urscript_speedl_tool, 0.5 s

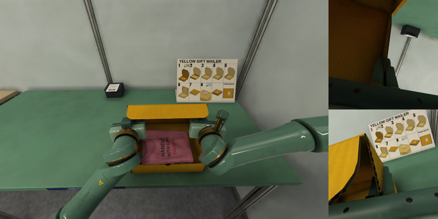R 145 332 392, 4 16 99, 100 6 -5, 2. L -125 333 386, -8 17 98, -99 6 -9, 2. Base. Head 0 38. Camera 528, 0 61 79, 100 0 0

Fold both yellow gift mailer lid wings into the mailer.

speedl(in_tool([-0.014, 0.002, -0.010, 0.01, 0.10, 0.00]), a=5) # right
rq_move(255) # right
speedl(in_tool([0.016, 0.002, -0.010, 0.00, -0.10, -0.01]), a=5) # left
rq_move(255) # left
set_base([0.000, 0.000, 0.000])
set_head([0.00, 0.00])
